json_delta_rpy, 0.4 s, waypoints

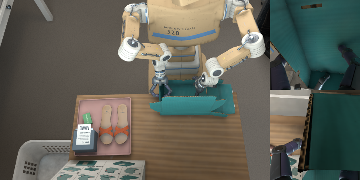R 427 -143 756, 59 0 -81, 0 100 0, 22, tips 0 -15 127, 0 23 130. L 385 42 768, -18 -26 -95, 98 -8 -17, 109, tips 0 65 145, 0 -60 147. Base. Camera 1022 -125 2155, -42 -11 -90, -2 99 -11

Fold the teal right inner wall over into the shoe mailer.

{"right": {"position": {"x": 0.7, "y": -3.1, "z": -0.9}, "rotation": {"roll": 0.0, "pitch": 0.3, "yaw": -0.1}, "grip": 0.05, "thumb": {"thumb_x": 0.0, "thumb_y": 7.1, "thumb_z": -3.8}, "index": {"index_x": 0.0, "index_y": -23.1, "index_z": -12.8}}, "left": {"position": {"x": -2.9, "y": 2.5, "z": -6.1}, "rotation": {"roll": 0.8, "pitch": 2.1, "yaw": 0.5}, "grip": 0.75, "thumb": {"thumb_x": 0.0, "thumb_y": -6.1, "thumb_z": 1.6}, "index": {"index_x": 0.0, "index_y": 1.7, "index_z": 0.4}}}
